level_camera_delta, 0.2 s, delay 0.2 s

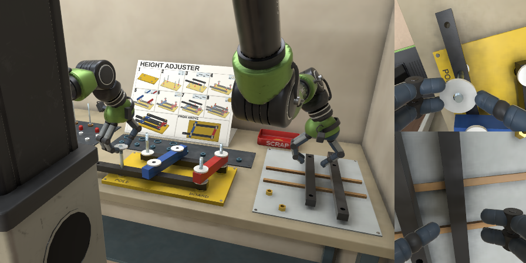R 340 436 841, -9 100 3, -95 -9 29, 43, tips 0 -31 130, 12 30 130, -12 29 130. L -210 404 849, -2 100 -3, 61 4 79, 31, tips 0 24 129, 12 -24 131, -12 -24 130. Base. Camera 496, 1 38 93, 100 -2 0

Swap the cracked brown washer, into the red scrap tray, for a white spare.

R500500500500500500499t500500500i500499500m500500500 L500546500500499500485t500496498i500504498m500505498 B500500500
